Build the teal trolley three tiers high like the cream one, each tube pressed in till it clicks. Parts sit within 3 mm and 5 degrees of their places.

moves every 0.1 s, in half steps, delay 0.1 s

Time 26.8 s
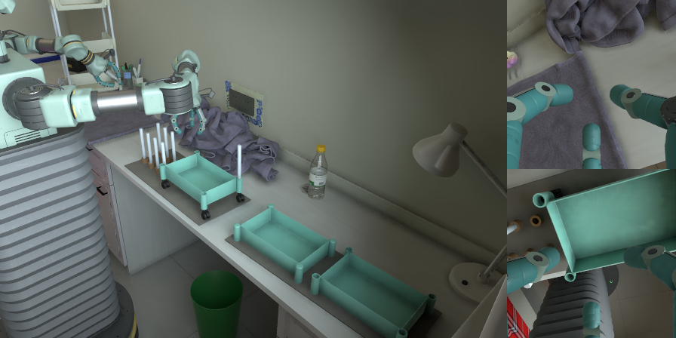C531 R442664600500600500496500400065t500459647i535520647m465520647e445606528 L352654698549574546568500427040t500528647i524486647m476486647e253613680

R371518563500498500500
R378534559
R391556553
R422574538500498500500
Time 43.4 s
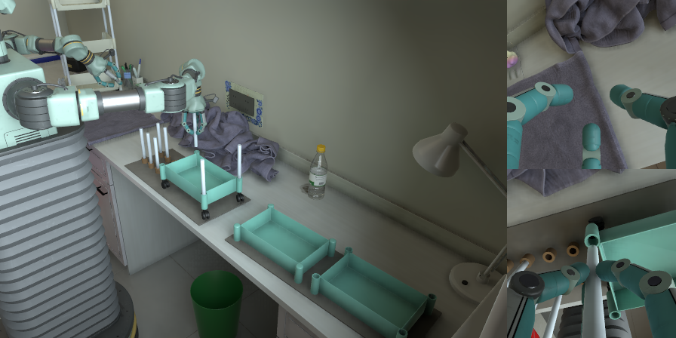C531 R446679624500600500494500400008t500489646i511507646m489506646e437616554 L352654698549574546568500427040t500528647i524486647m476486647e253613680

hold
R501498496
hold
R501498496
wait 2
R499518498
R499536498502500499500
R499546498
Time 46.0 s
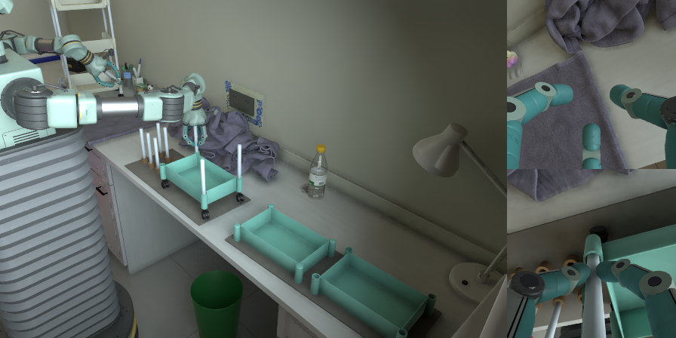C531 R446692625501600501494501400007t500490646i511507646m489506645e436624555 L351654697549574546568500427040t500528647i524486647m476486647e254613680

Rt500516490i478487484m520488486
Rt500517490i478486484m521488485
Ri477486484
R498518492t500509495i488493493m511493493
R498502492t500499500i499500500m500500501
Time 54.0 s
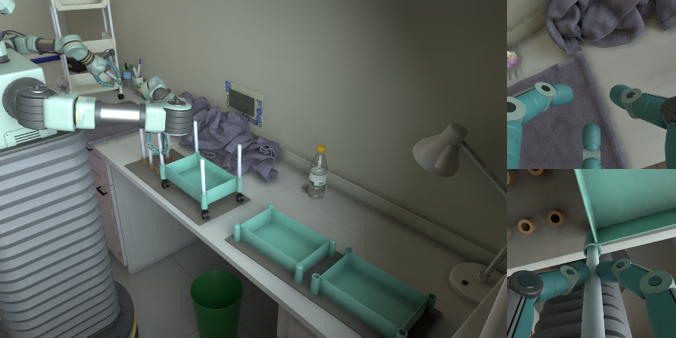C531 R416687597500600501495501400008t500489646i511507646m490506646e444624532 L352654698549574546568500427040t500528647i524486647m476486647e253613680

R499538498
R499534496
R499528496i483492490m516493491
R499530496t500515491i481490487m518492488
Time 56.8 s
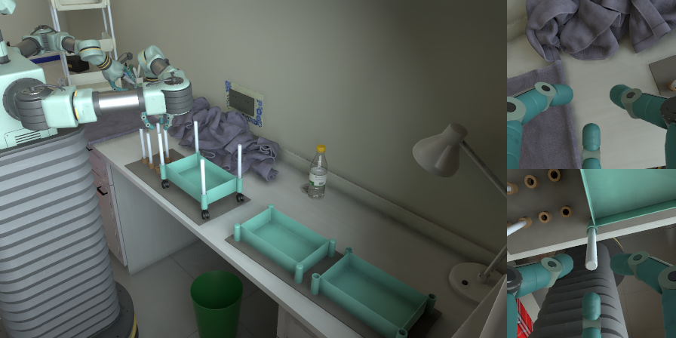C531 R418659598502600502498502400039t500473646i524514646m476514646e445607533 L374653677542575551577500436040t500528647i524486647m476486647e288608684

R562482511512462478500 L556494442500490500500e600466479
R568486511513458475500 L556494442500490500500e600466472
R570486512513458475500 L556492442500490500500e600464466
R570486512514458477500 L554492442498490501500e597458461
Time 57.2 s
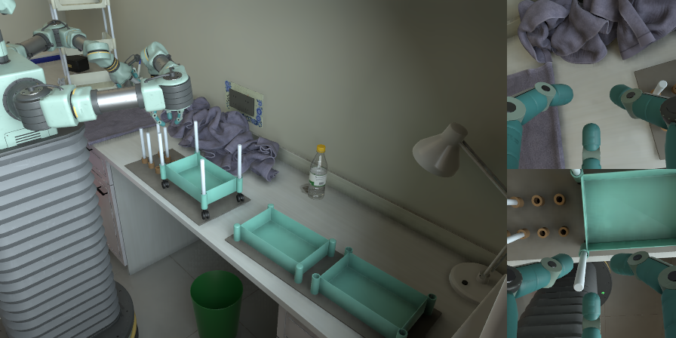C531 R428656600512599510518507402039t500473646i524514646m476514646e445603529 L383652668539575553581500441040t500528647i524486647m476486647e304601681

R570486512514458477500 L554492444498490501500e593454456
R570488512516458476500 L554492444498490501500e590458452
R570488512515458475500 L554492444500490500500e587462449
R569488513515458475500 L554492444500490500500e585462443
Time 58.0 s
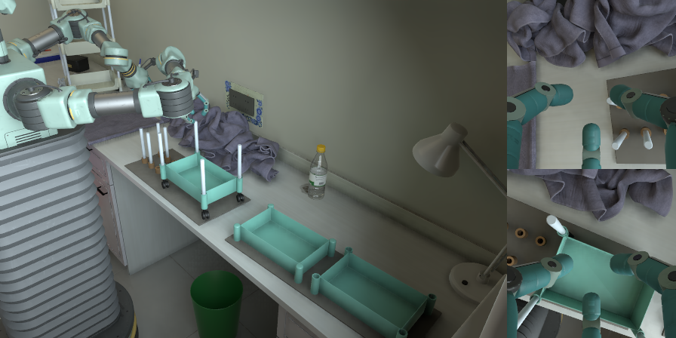C531 R451653606526591533562511422039t500473646i524514646m476514646e446603517 L401650652532576557587500450040t500528647i524486647m476486647e332588666

R570486512514458477500 L554494444498490501500e569474430
R570486512514458477500 L552492445500492500500
R569488515515458475500 L549492448500492500500
R567488516514460477500 L545492453500492500500
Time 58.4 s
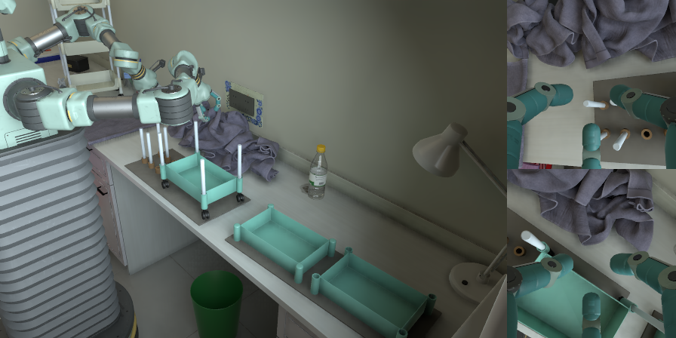C531 R462651608528584546579507439039t500473646i524514646m476514646e447605511 L410650643529576558589500455040t500528647i524486647m476486647e343583655

R560488513512464478500 L539494461
R549488510511470482500 L530494468500494500500
R531492507507480488500
L505496490
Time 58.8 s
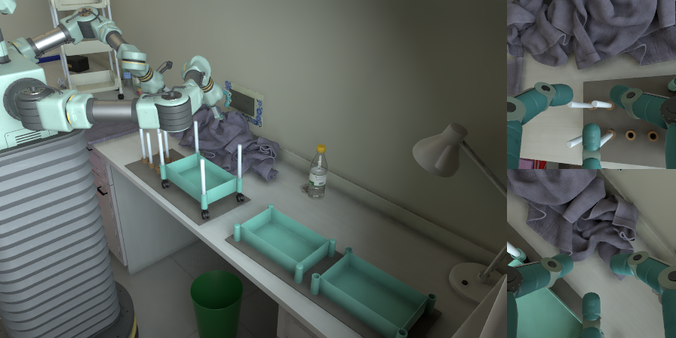C531 R473650611527577558590501457039t500473646i524514646m476514646e447609507 L417649637526576559591501459040t500528647i524486647m476486647e351582646

hold
hold
hold
hold
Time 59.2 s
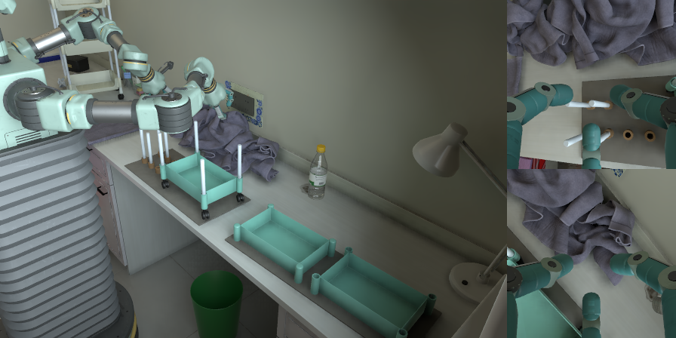C531 R473649611526577558591500459039t500473646i524514646m476514646e447609507 L417649636526576559591501459040t500528647i524486647m476486647e351582646

hold
hold
R494496502 L495498504
R492496502
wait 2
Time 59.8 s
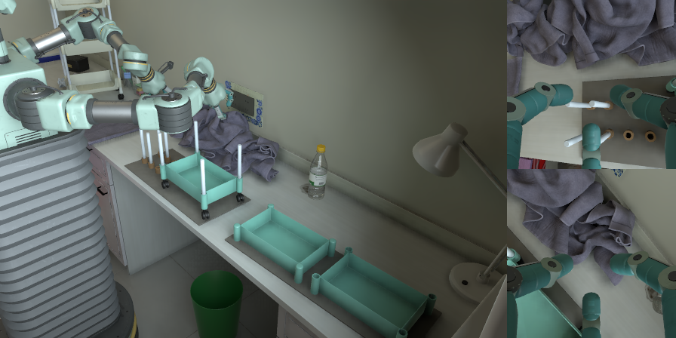C531 R473649611526577558591500458039t500473646i524514646m476514646e447609507 L417649637526576559591501459040t500528647i524486647m476486647e351582646

hold
hold
B500499500
B501496499
B501491497
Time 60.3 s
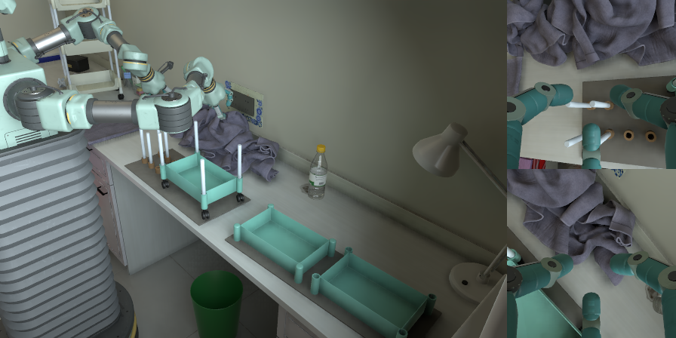C531 R473649611527577558591500458039t500473646i524514646m476514646e447609507 L417649636526576559591501459040t500528647i524486647m476486647e351582646

B502485495
B503479494
L501498496500500500500 B505473493
B505468491
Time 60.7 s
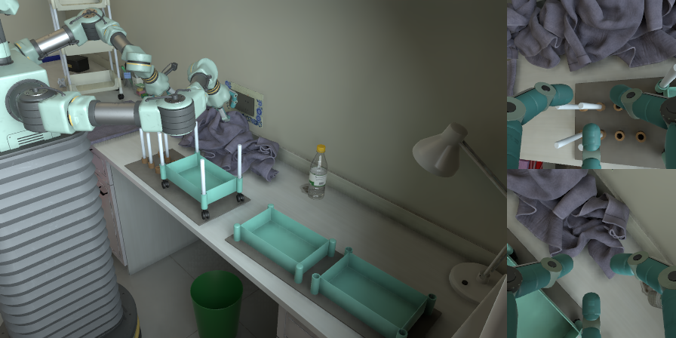C531 R479649605527577558590500457039t500473646i524514646m476514646e450609502 L423649631527576558591500458040t500528647i524486647m476486647e356583642

B505463489
B506459488
B507454487
B507450486
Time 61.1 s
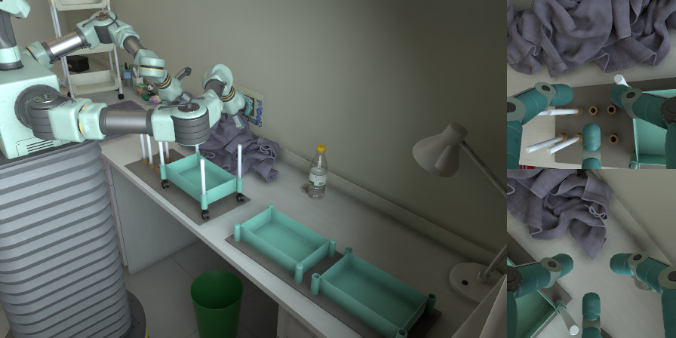C531 R493649590529577557589500454039t500473646i524514646m476514646e460609489 L437649618529577558589500455040t500528647i524486647m476486647e370583632

B508446484
B508443483
B509440482
B509437482
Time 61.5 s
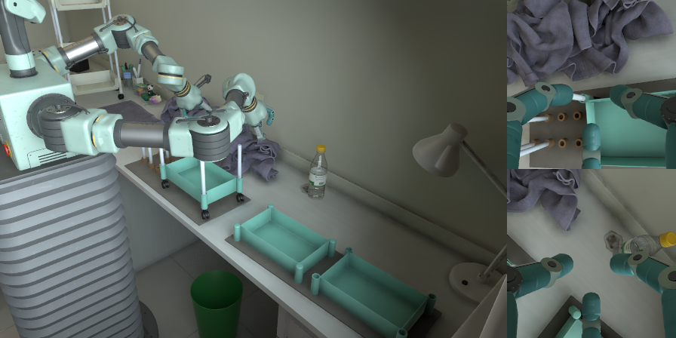C531 R514649565532577556587500450039t500473646i524514646m476514646e478609464 L461649596532577556587500450040t500528647i524486647m476486647e396583611

B509435481
B509433481
B509432480
L496496499 B510431480
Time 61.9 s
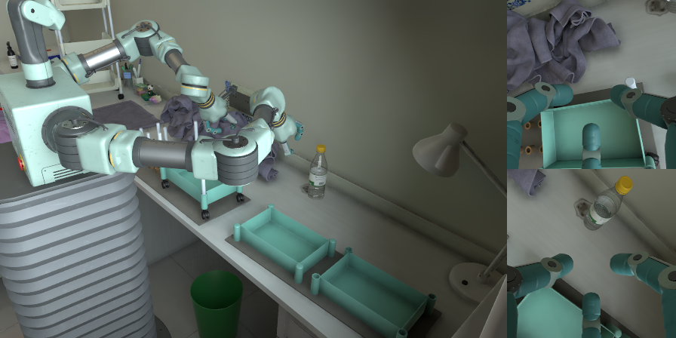C531 R533649540534577554584500446039t500473646i524514646m476514646e490609444 L481649573534577555584500446040t500528647i524486647m476486647e413583595

B510431480
B510431480
B510431480
B510432480
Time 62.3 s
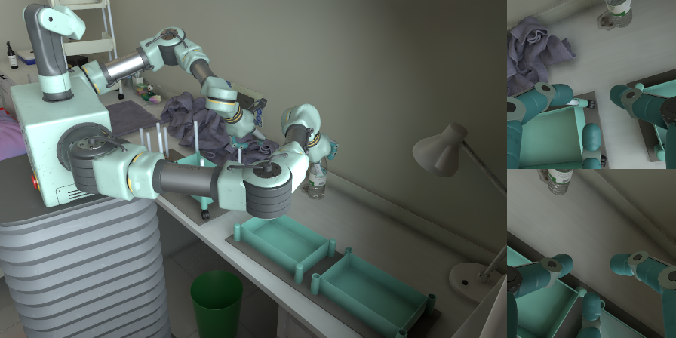C531 R554649510537577552581500441039t500473646i524514646m476514646e505609417 L504649546537577553581501442040t500528647i524486647m476486647e437583571

B509433481
B509435481
B509438482
B509441483
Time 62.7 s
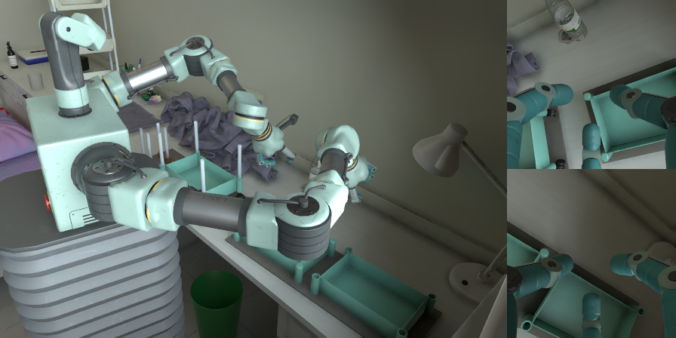C531 R572649480540577550578500437039t500473646i524514646m476514646e519609389 L524649518540577551578501437040t500528647i524486647m476486647e459582547

B508444484
B507447485
B507451486
B506456487
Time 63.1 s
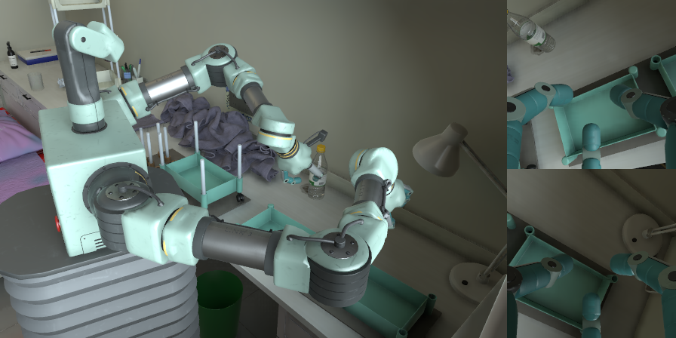C531 R586650454542577548575500434039t500473646i524514646m476514646e529609365 L540649495542577549575501434040t500528647i524486647m476486647e477582526

B506461488
B505465490
B505470492
B504475493
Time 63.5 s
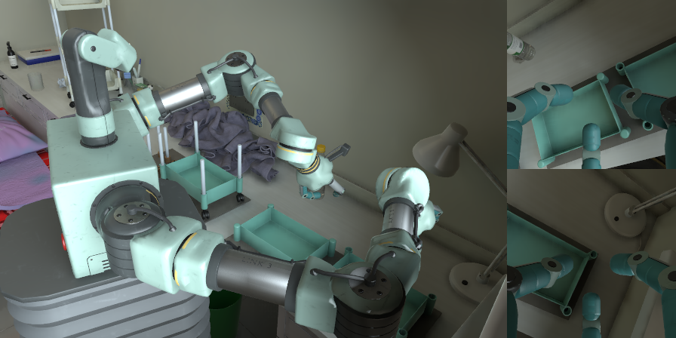C531 R595649435544577547573500431039t500473646i524514646m476514646e536609347 L550649477544577547573501432040t500528647i524486647m476486647e489582510

B503481494
B502486496
B501492498
hold
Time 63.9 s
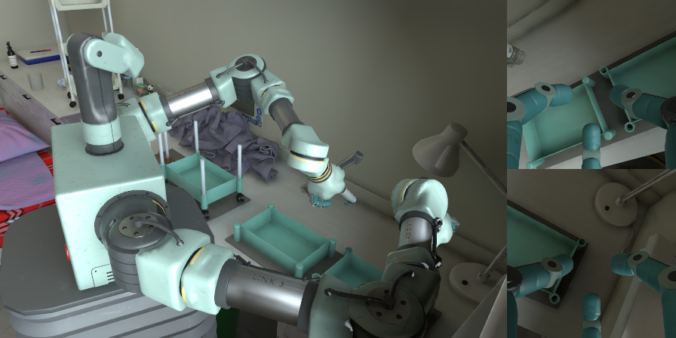C531 R599649426544577546572500430039t500473646i524514646m476514646e539609338 L555649469544577547572501431040t500528647i524486647m476486647e495582501

hold
hold
hold
hold
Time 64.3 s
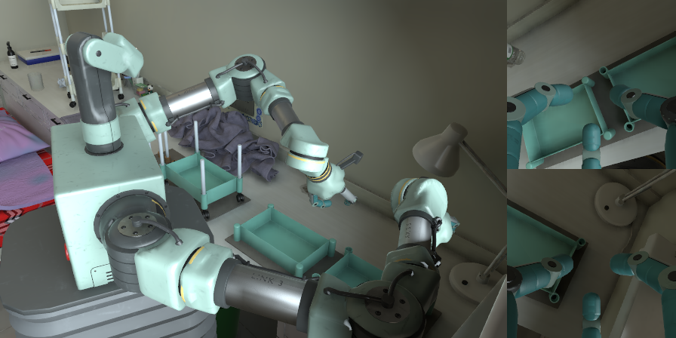C531 R599649427545577546572500430039t500473646i524514646m476514646e539609337 L554649470544577546572500431040t500528647i524486647m476486647e496582501

hold
hold
hold
hold
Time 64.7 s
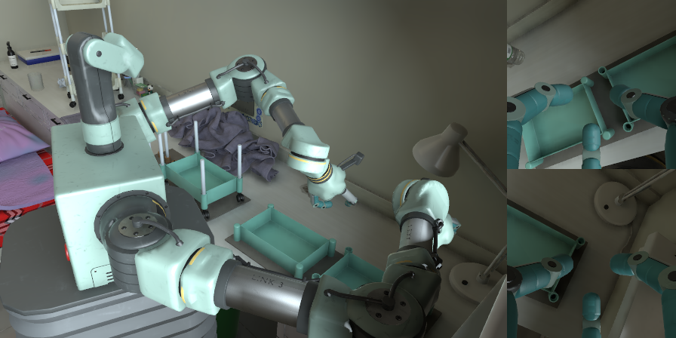C531 R599649426545577546572500430039t500473646i524514646m476514646e539609337 L555649469544577547572501431040t500528647i524486647m476486647e496583500

hold
hold
hold
R499520502 L499522504
R502548506498500501500 L502548508498500501500
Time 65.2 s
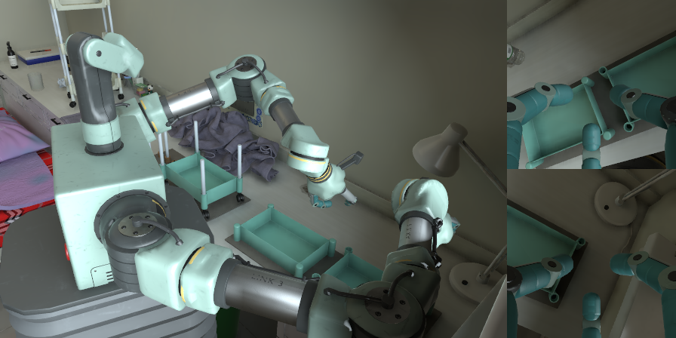C531 R599649426545577546572500430039t500473646i524514646m476514646e539609337 L555649469544577547572500431040t500528647i524486647m476486647e496583500

R507582510 L508582514
R511606516497500503500 L511606517497502503500e518576505
R511620517497502503500 L514620519497502503500e517578501
R511628517497502503500 L514628519495502504500
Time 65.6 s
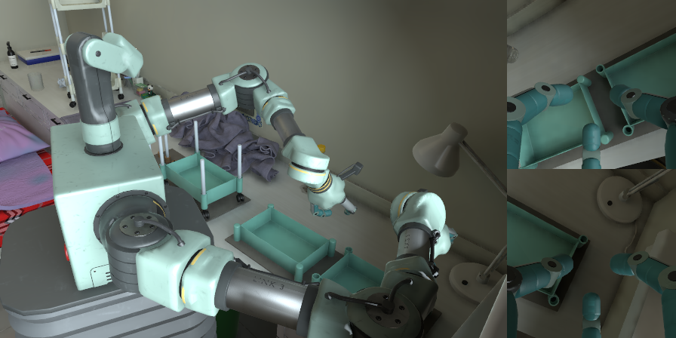C531 R600659427544577545572500430039t500473646i524514646m476514646e540614339 L556659471544577546572500431040t500528647i524486647m476486647e497590501

R511630516497502503500 L513628517
R511628516497500503500 L512628519497502503500
R511628516497500503500 L512628519497502503500
R511624517 L512626519497502503500
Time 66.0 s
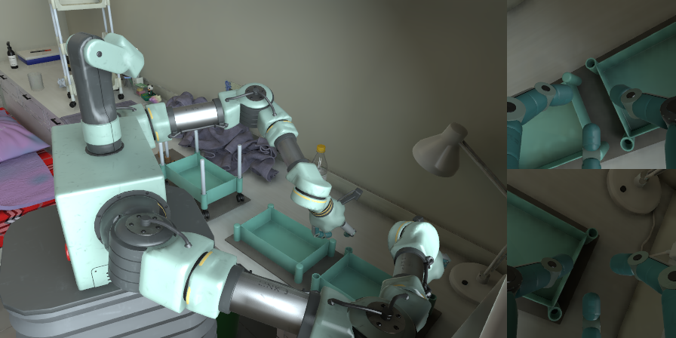C531 R603680430543579544571500430039t500473646i524514646m476514646e541624344 L559680473543579544572500430040t500528647i524486647m476486647e500603501

R509612516496502501500 L511614517
R508592512 L508594514496500501500
R502560508 L505560509
hold
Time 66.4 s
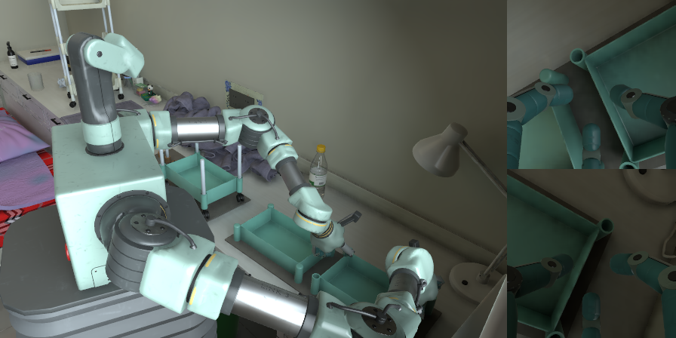C531 R605699432542581542571500429039t500473646i524514646m476514646e541634351 L561699476542580543571501430040t500528647i524486647m476486647e500617501

R498508501500500500500
hold
hold
hold
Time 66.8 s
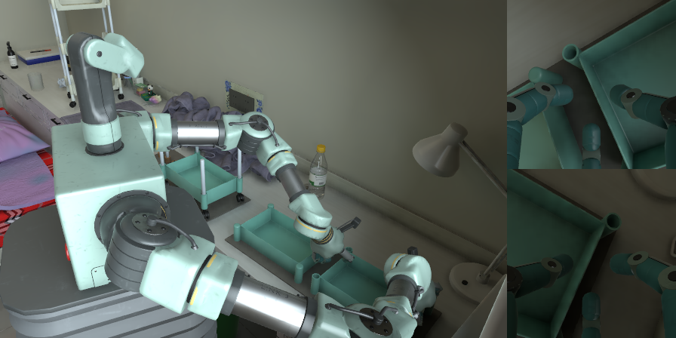C531 R605703432542581542571500429039t500473646i524514646m476514646e541636352 L561703476541581542571500430040t500528647i524486647m476486647e500620501

hold
R499510504t500505500i496498500m504498500 L499512502t500494500i495503500m505503500
R500524506 L501528504500502500500
R503544510498500501500t500505500 L502546508
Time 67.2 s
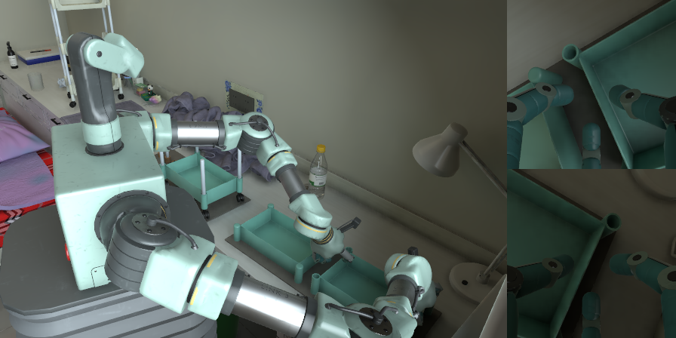C531 R606704433542581542571500429036t500475647i523513646m477513646e541636353 L562703477541581542571500430035t500525647i522487647m478487647e500620501

R505554511t500505500i496498500m504498500 L505556509t500494500i495503500m505503500
R505554509t500505500i496498500m504498500 L505556509t500495500i495503500m505503500
R504548507t500505500i496498500 L504548507t500495500i495503500m505503500
R501528504t500505500i496498500m504498500 L502530506t500494500i495503500m505503500
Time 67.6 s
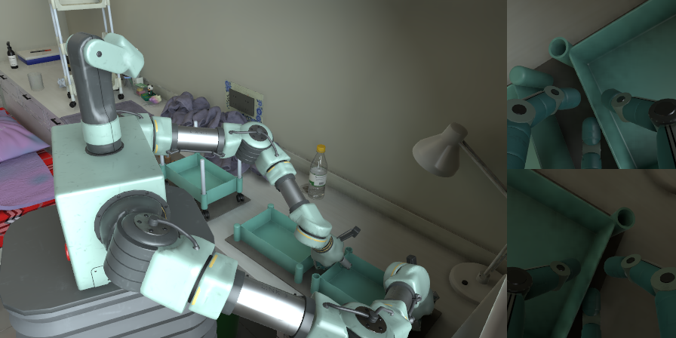C531 R607713434541581541571500429024t500482647i518510646m482510646e540642358 L563713478541581542571500429020t500517647i516491647m484491647e499628499

R499514502t500505500i496498500m504498500 Lt500495500i495503500m505503500
Rt500505500i496498500m504498500 L499502502t500495500i495503500m505503500
Rt500505500i496497500m504498500 Lt500494500i495503500m505503500
Rt500505500i496497500m504497500 Lt500495500i494503500m505503500
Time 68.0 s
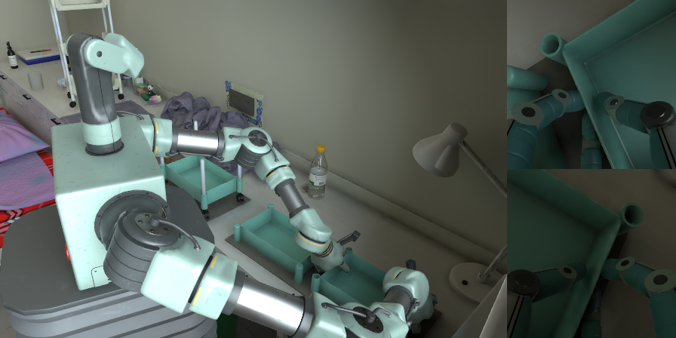C531 R607715434541581541571500429015t500487647i514509647m486509647e540643359 L563715478542581542570500429010t500512647i512493647m489493647e499630499

Rt500505500i498498500m504497500 Lt500494499i494503499m503502499
Rt500505500i501500500m504497500 Lt500500499i493504499m501501499
Rt500501500m505497500 Lt500495497i494505496m507505496
Rt500499499m505496499 Lt500489494i488510491m514510491
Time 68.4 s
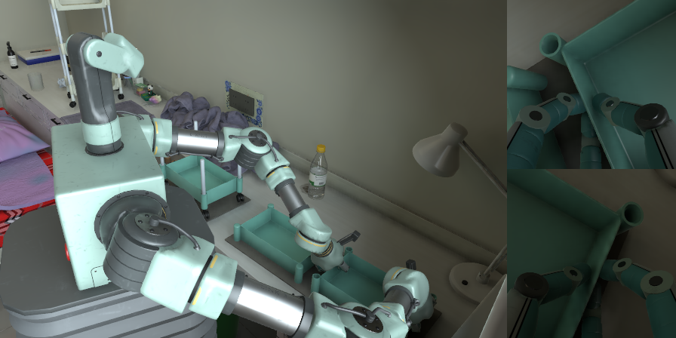C531 R607715434541581541571500429009t500491647i513508647m489508648e540643359 L563715478542581542571500429004t500510647i507494648m491494647e499630499

Rm506495499 Lt500482490i482513485m520513486
Rm506495499 Lt500482490
Rt500504499i495497498m505495497 Li483513486
Rt500510495i488493493m512491491 Lm517513487
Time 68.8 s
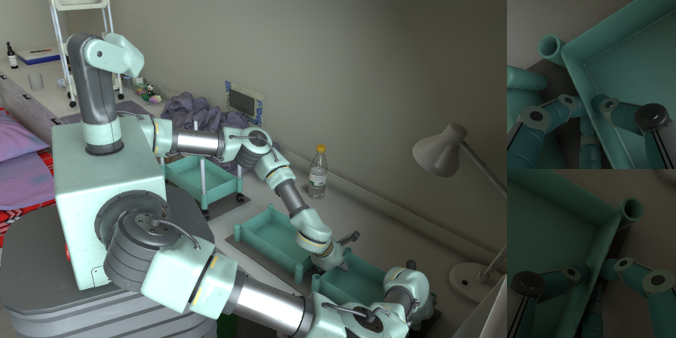C531 R607715434541581541571500429008t500490646i514508647m492507649e540643359 L563715478542581542571500429000t500508646i506494646m494495646e499630499

Rt500516492i481489488m518487485 Li484514486
R494482502t500516491i483489489m519486485 L498482501t500484491
R494458502i487490491m516486487 L498458501
R496426501 L498426501
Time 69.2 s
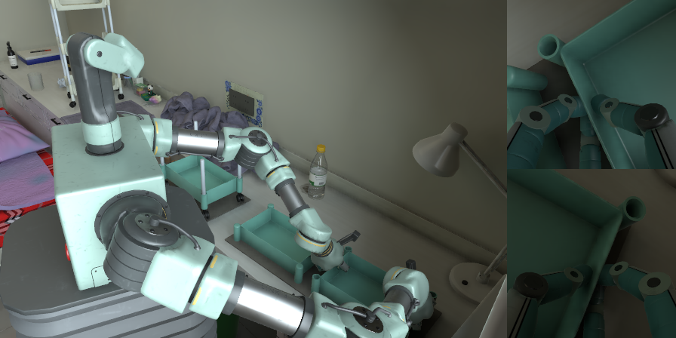C531 R607715434541581541571500429000t500493646i507506644m496506646e540643359 L563715478542581542571500429000t500508646i506495646m494495646e499630499

R496394501 L498396499
R495374497 L494376495i484515487m516514488
R493364490 L495364489
R489364476 L493364477
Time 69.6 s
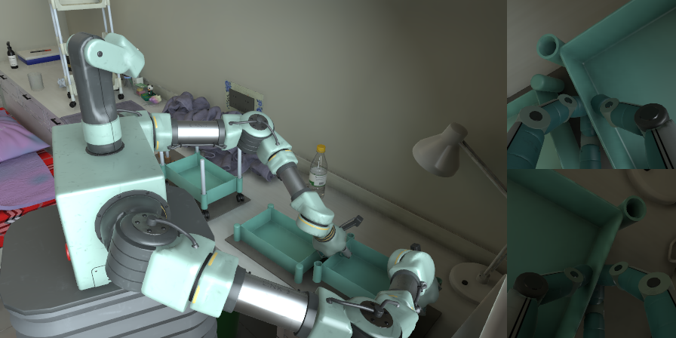C531 R607699434542581541571500429000t500493646i508506644m496506646e542636355 L563700478542581542570500429000t500508646i506495646m494495646e499620502

R485370456500502500500 L492368461498502501500
R478380432500508500500t500515491i488489492m515485487 L494380443498508501500
R468392407500516500500 L498392430500516500500
R462406386500522500500 L500404416500522500500i485516487m515515488
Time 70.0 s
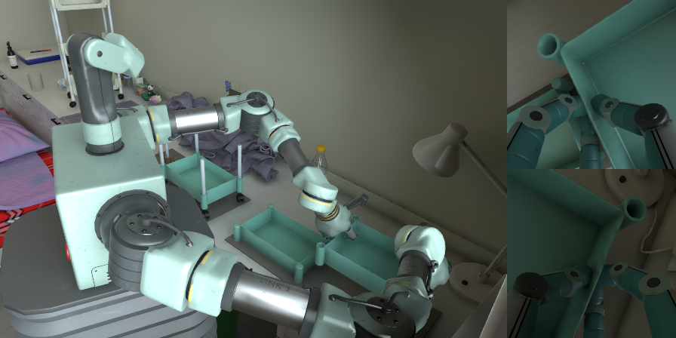C531 R606680427543581540569500428000t500493646i508506644m496506646e542624346 L563680472543581540569499428000t500508646i506495646m494495646e500605501

R459420375500526500500 L499418406500526500500
R457430369500526500500 L499426398500526500500
R456434367500524500500 L498434394500524500500
R456436367500524500500i489488491m514484487 L499436392500524500500e508476435
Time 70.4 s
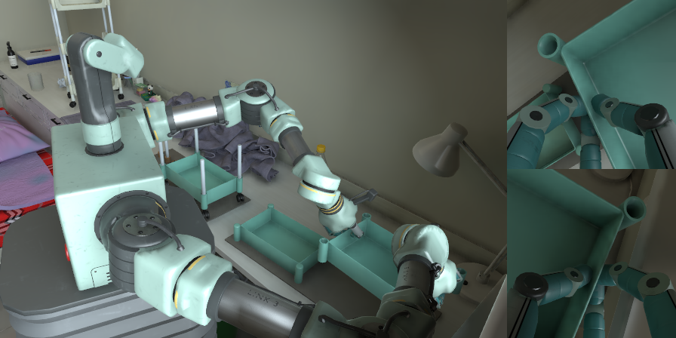C531 R600668407548581535559500419000t500493646i507506644m496506646e535617330 L563668458547581534559500419000t500508647i506495646m494495646e501596495

R454436367500522500500 L499436392500524500500
R454436367500522500500 L499436390500524500500
R455436369500522500500 L499436390500522500500
R457440377500522500500 L498440396500522500500t500483490i486516487m514515488
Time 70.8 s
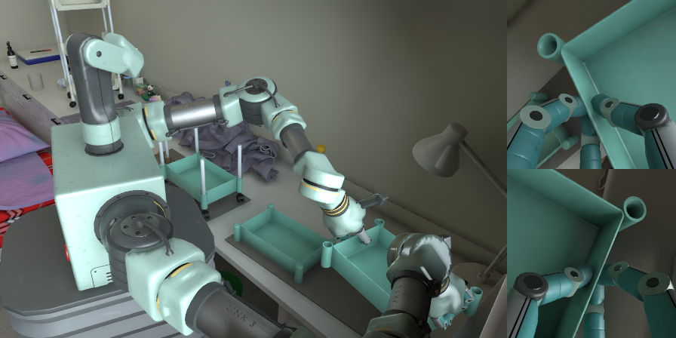C531 R593657383552581528548500412000t500493646i507506644m495506646e521611310 L564657438552581528547500412000t500508647i506495646m494495646e502590482

R462448392499520502500 L498448409500518500500
R470460421499514502500 L498460432500514500500
R481474456 L499476461
R490486482500504500500i490488492m513483488
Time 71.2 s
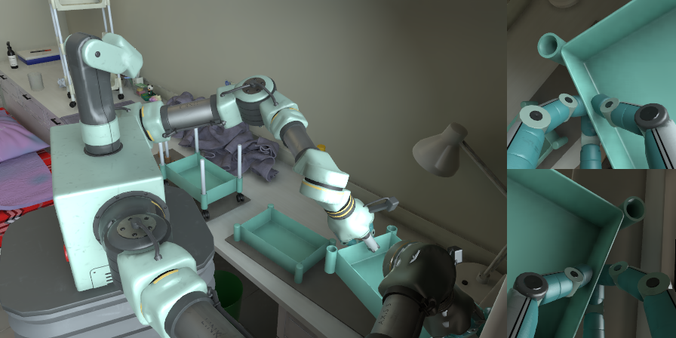C531 R589650368554581523539500408000t500493646i507506644m495506646e512609302 L564651426553581524540501408000t500508647i506495646m494495646e501587473

L497494497498502499500
Rt499516490
L496496501
Li487517488m513515489
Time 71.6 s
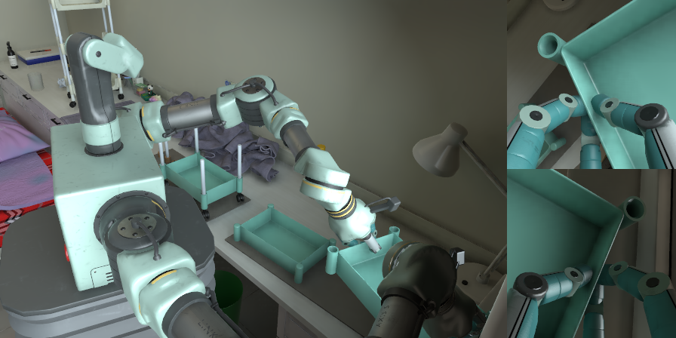C531 R588650368554581523539500408000t500493646i508506644m495506646e511609301 L565650425554581523539500408000t500508647i506495646m494495646e501586473

hold
B499503501
Rt499516490i491488493 B499509503
L497498503500500500500 B497517505
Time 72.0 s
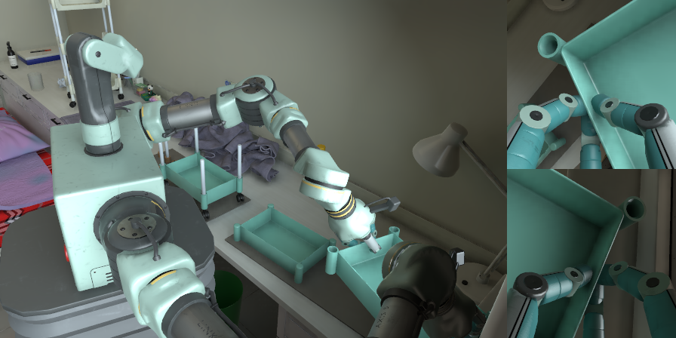C531 R588650368554581523539500408000t500493646i508506644m495506646e511609301 L564650425554581523539500408000t500508647i506495646m494495646e501586474

L494496508 B496524506
B495531508
Lt500482489i488517488 B494538510
B493545512
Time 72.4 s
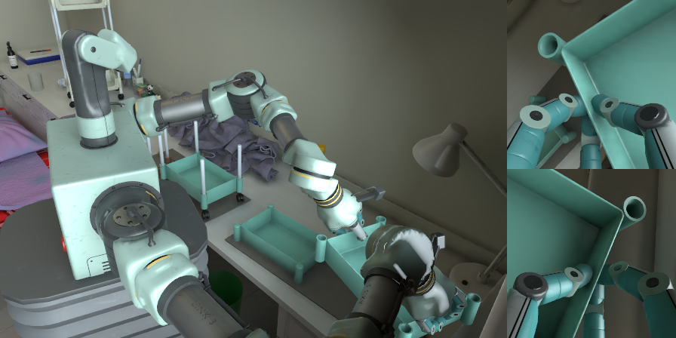C531 R583650382553581524541500409000t500493646i508506644m495506646e507609314 L557650439553581524541500409000t500508646i506495646m494495646e493586487

B491550514
R497498505t499517490i492488493m512483488 B491555515
B489560517
Lm512515489 B489565517
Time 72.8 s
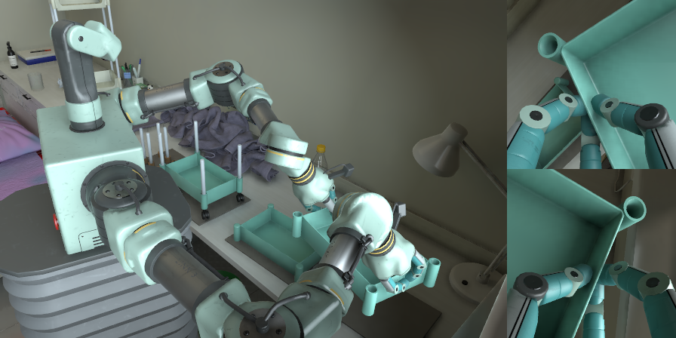C531 R574650404553581526544500410000t500493646i508506644m495506646e502609330 L547650460552581526544500410000t500508646i506495646m494495646e482586502

B488568519
Rt499517489 B488571520
B487574521
B486576521
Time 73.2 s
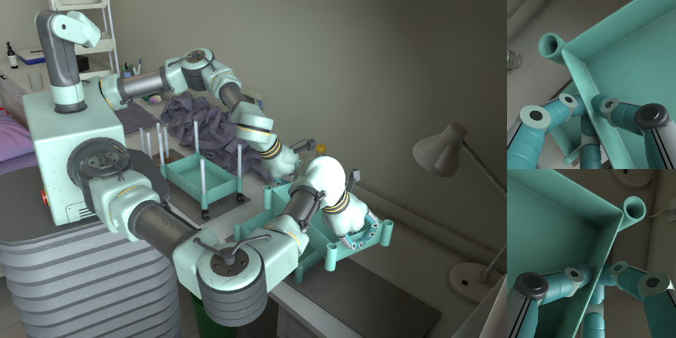C531 R557650439551581529549500413000t500493645i508506644m495506646e488609364 L526650494551581529549500413000t500508646i506495646m494495646e457586534

B486578521
Rt499517489i493488493m511482488 Li489518489m511515490 B486578521
B486578521
B486577521
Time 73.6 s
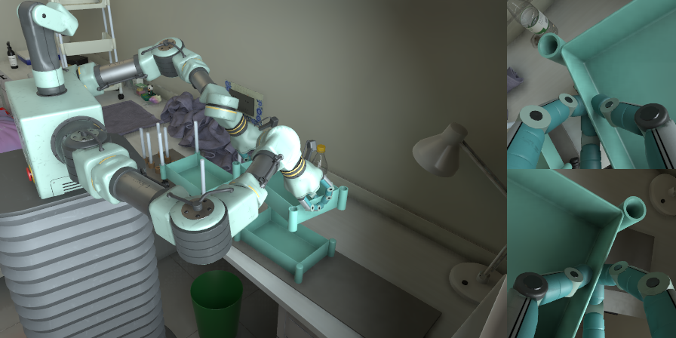C531 R540650469549581531554500416000t500493645i508506644m495506646e477609387 L507650522549581531554500416000t500508646i506495646m494495646e439586555

Rt499517489i494488494m511482489 B487575521
Rt499517489 B488573520
Rt499517489 B488570519
Rt499517489 B488567518
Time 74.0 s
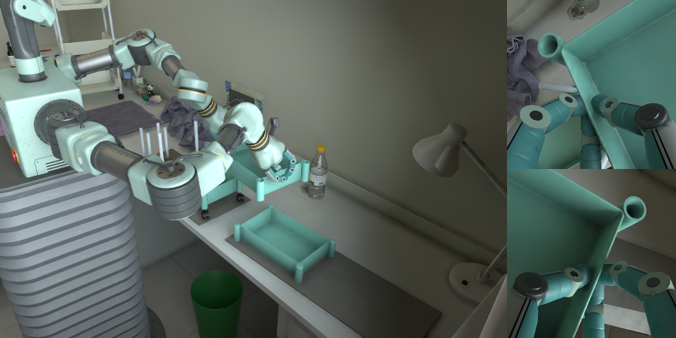C531 R520650501548581534558500419000t500493645i508506644m495506646e462609415 L484650552547581534559500419000t500508646i506495646m494495646e414586581

Rt499517489 B489563517
Rt499517489 B490558516
Rt499517489 Li489517489m510516490 B491553515
Rt499518489 B492547513
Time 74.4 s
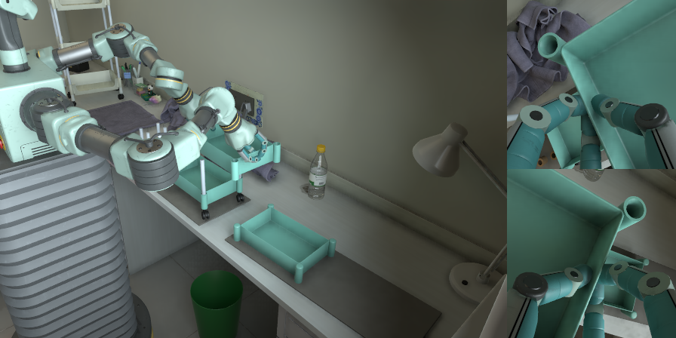C531 R502650527546581536562500422000t500493645i508506644m495506646e448609439 L464650575546581536562500422000t500508646i506495646m494495646e392586602

Rt499518489i495488495 B493542511
Rt498518489 B494535509
Rt498518489 B495528508
Rt498518489 B497521506
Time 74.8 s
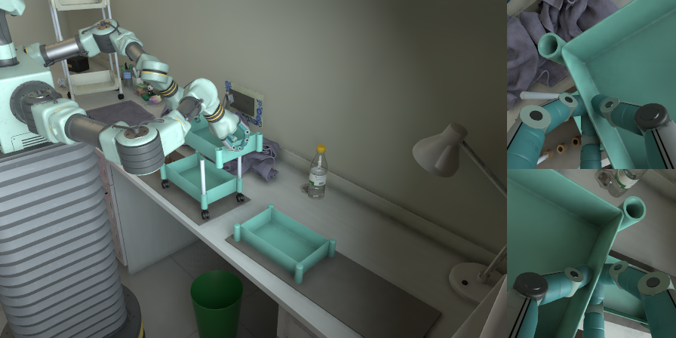C531 R490650543545581538565500424000t500493645i508506645m495506646e437609454 L450650590545581538565500424000t500508646i506495646m494495646e377587615

Rt498518489 B498514504
Rt498518489
Rt498518489
Rt498518488
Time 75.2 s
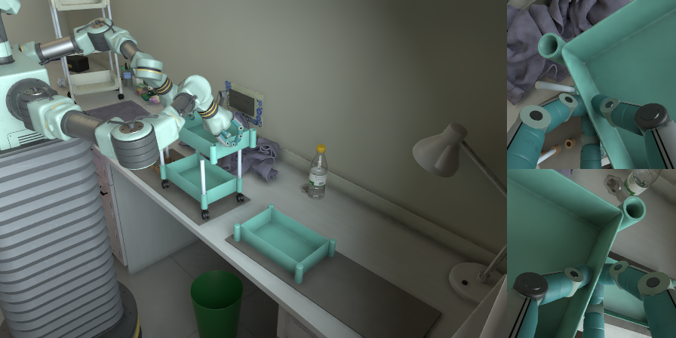C531 R486650548545581538565500424000t500493646i508506645m495506646e434609460 L446650595544581538565500424000t500508646i506495646m494495646e371587620

Rt498518488
Rt498518488
Rt498518489i495487494 Lt500481488
Rt498518489
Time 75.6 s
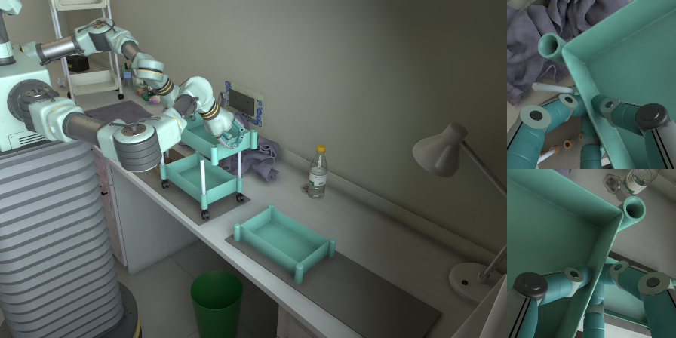C531 R487650547544581538565500424000t500493645i508506645m495506646e434609460 L446650594544581538565500424000t500508646i506495646m494495646e371586620

Rt498518489
Rt498518488
Rt498518488
Rt498518488
